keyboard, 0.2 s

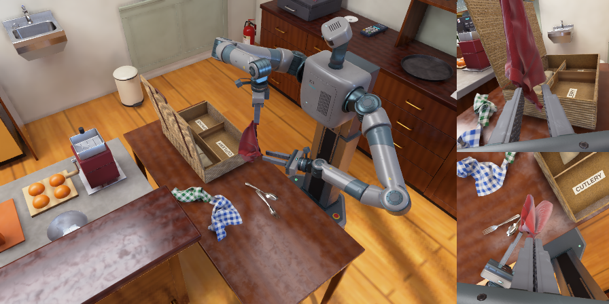R 113 963 1144, -1 100 1, 9 -1 100, 2. L 170 1175 1123, -87 15 46, 47 0 88, 29. Base. Camera 1403, -1 71 70, 100 1 0

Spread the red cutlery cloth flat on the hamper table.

R> x2 L> a11 f1 w4
